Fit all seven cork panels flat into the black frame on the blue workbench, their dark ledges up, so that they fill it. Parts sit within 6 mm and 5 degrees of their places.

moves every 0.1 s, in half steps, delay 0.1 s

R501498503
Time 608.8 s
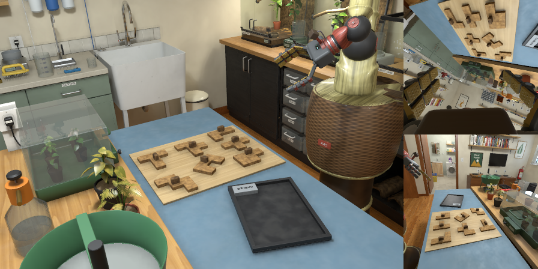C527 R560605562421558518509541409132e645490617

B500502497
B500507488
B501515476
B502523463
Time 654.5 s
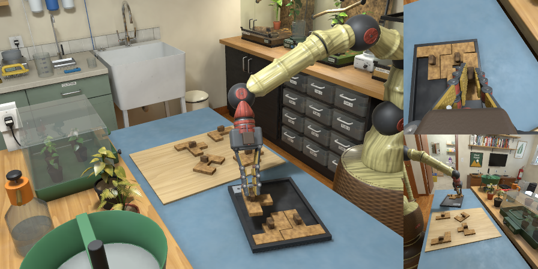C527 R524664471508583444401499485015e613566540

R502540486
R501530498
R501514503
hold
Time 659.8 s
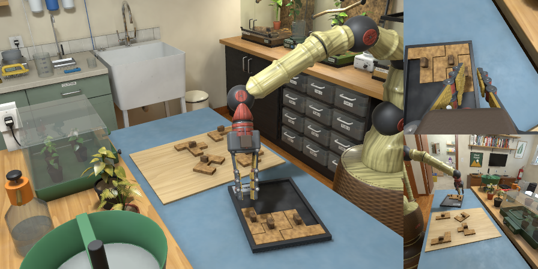C527 R517659475494585448401490496027e619563541

R452478571518542540500
R457486573518544540500
R464490583515546538500
R468492599511548532500
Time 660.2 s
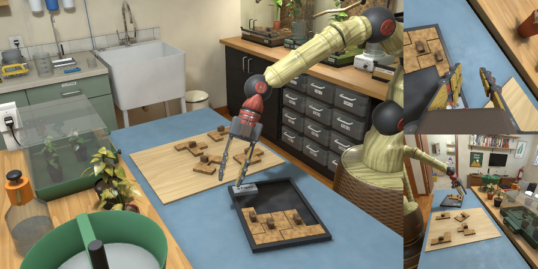C527 R507656489458584465409464522040e631559545

R479492615505548524500
R495494630497548512500
R513496637489546500500e539496522
R530498639485544494500e540498523
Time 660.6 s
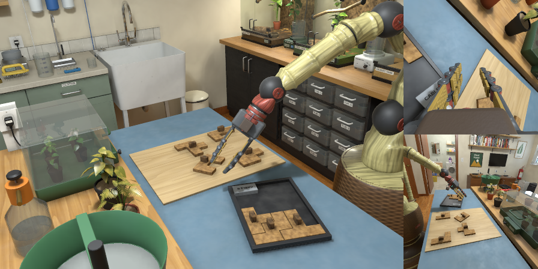C527 R504655516439577484428453552040e640557549

R545502635480538490500e544498520
R557504631476534486500
R567510627469530481500
R574512621467526480500
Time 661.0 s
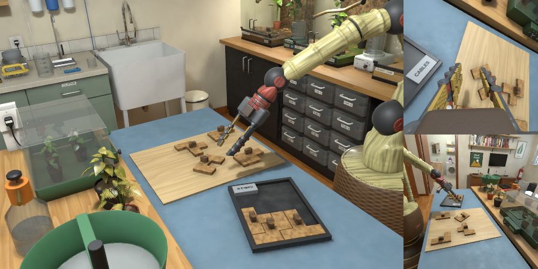C527 R513655539441580486439467572040e650557553

R574516610466522482500
R573520597472520484500
R565526580477516488500
R552530562482512491500
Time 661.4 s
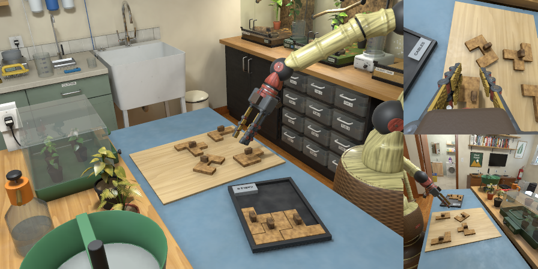C527 R527659559447582477448491585040e657559553

R538534544488508493500
R522530526493506495500
R513522512
R507510505
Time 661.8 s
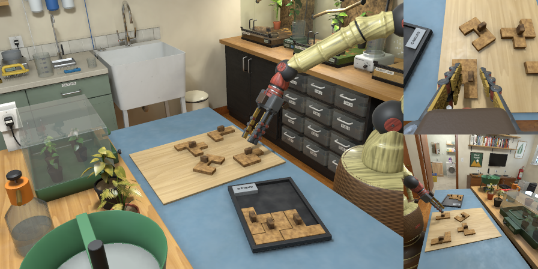C527 R533665567449581472452500588040e656560554

hold
hold
hold
hold
R499506497500502500488
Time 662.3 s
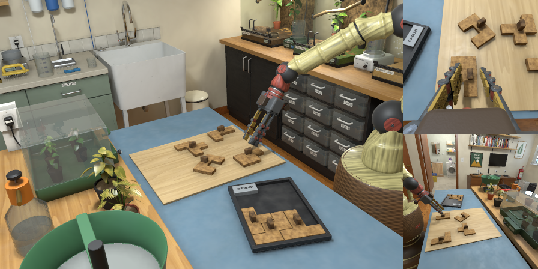C527 R533666567449582473453500588040e656560554

R497516492501502498500
R497528492
R499532497
R502528501
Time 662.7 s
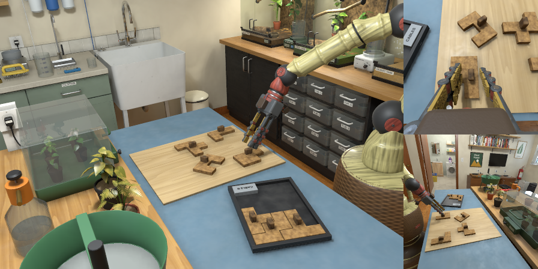C527 R533670566450582474453500588037e653561555

R502518501
R502508501
R502502501
hold
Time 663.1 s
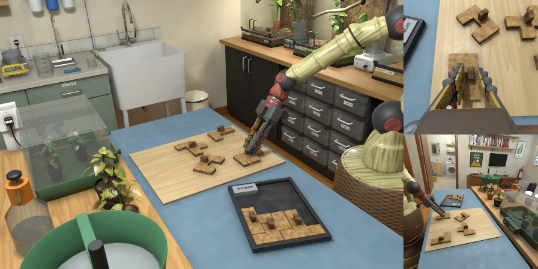C527 R533674566450582474453500588028e652562555

R501496503500500500479
hold
R502496501
hold
hold
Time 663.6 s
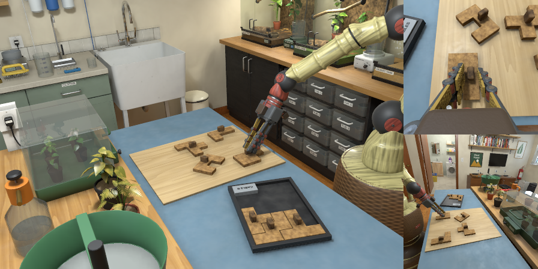C527 R533674566450582474453500588022e652562555

hold
hold
hold
hold
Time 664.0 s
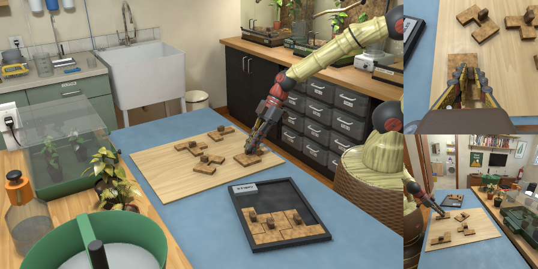C527 R533674566450582474453500588015e652562555

hold
R502496501
R502486501
R504472502
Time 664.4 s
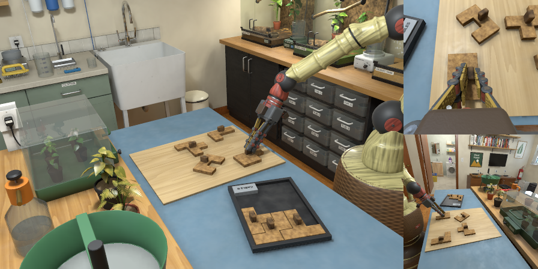C527 R533674566450582474453500588015e652562555

R504456502
R504450502
R502454501
R502464501498500499500
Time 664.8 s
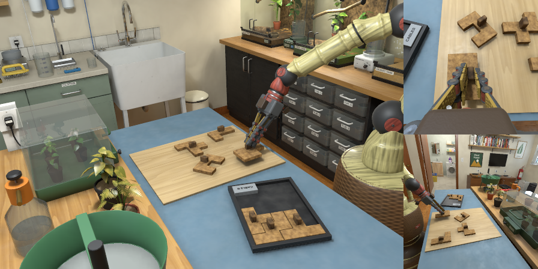C527 R533666566450582474453500588015e656559554

Re508504497
R502490501
hold
hold
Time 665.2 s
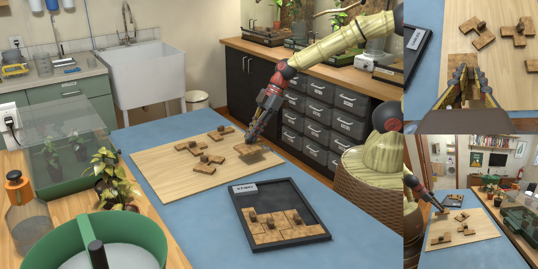C527 R533663566450582473453500588015e656559553

hold
R490490494499504502500
R476484484499508502500
R457480472500514500500
R442482461500520500500
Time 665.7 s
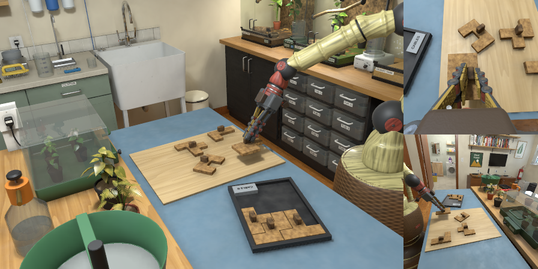C527 R528661563448582476458500591015e655558554

R423484445500526500500
R412486434499532502500
R413486432499534502500
R421488433498534504500
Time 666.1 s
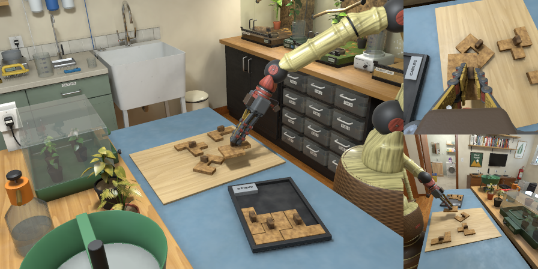C527 R514659553446583486475500597015e643554554

R431490435498534504500e436496483
R439490438498532504500
R444490441499532502500
R449492440497536501500
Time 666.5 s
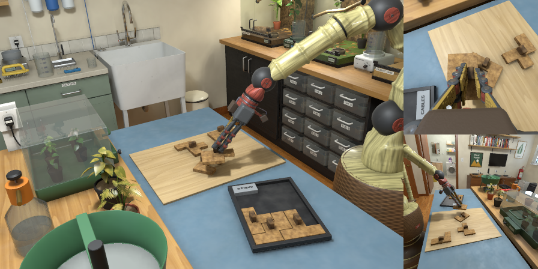C527 R500658540443582499498499600015e632554550

R449494430497544501500
R453496420499550502500
R464496414499554502500
R480494416498556504500
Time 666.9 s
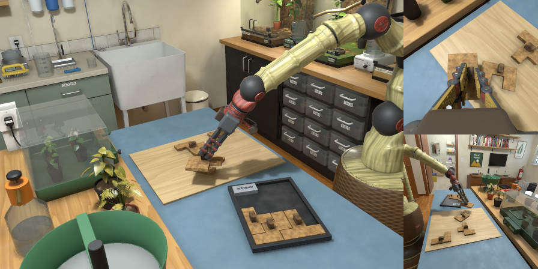C527 R489658523447583520533499594015e618561540

R502494421498556504500
R520496424499556502500
R539498430497558501500
R556500432498558499500
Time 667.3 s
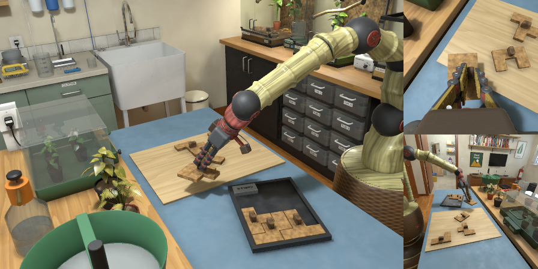C527 R490658509456582537563499578015e609567528

R578502437498556499500
R596504440498556499500
R611508446498554499500
R617510452498552499500
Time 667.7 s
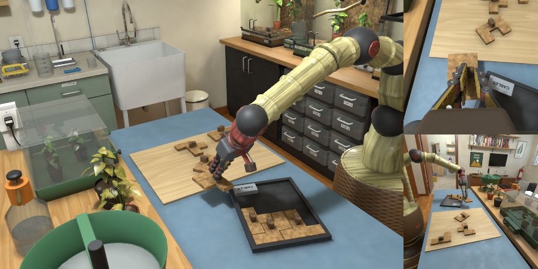C527 R506658496473582551588500548015e608570518

R612516463499544497500
R597520473497536497500
R574528483497526497500
R549536490499516497500
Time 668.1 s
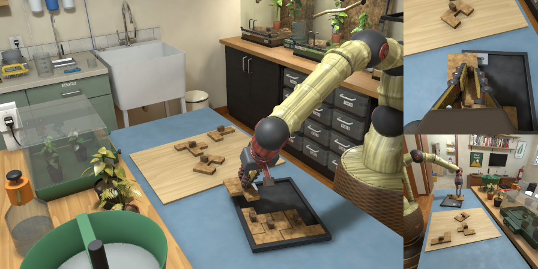C527 R527662488488582556598500521015e612571514

R525536497499508497500
R508530501
R503514503
hold
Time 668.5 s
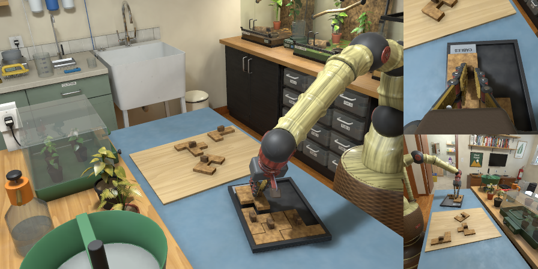C527 R531669487492582557599499516015e611573513

Re499522497
R502496501
hold
hold
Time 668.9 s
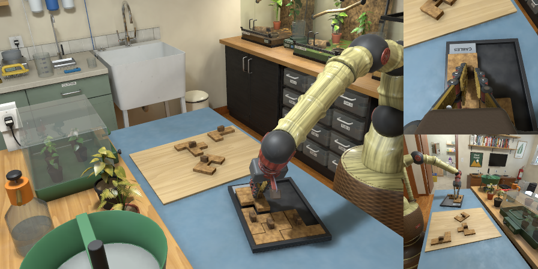C527 R531669487492582556599499516015e611574513

Re494514493
R501500503
R501502503501502498500
R501502503
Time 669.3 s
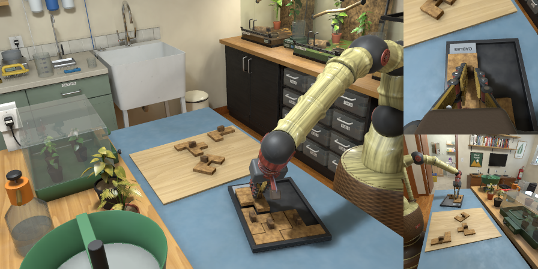C527 R531670487492582556599499516015e611575513

R502502501
R504502502
R504504502
R502504501
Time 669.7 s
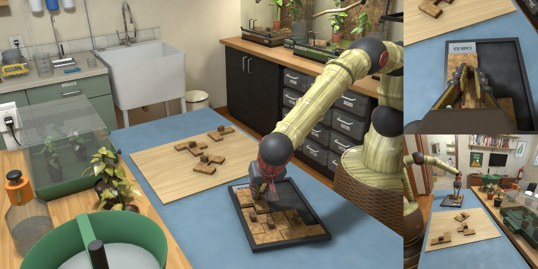C527 R531671487493582557599498515015e610575513

R502506501
R501506503
R501506503
R499504502
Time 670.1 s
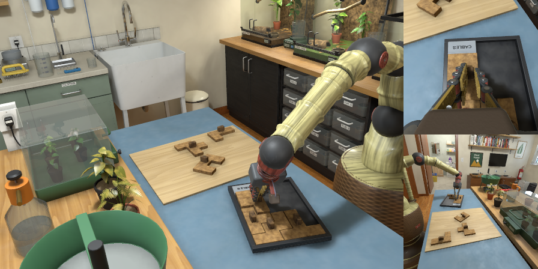C527 R531673487493582557599498515015e610576512

R499504502
R501504503
R502504501
R502504501
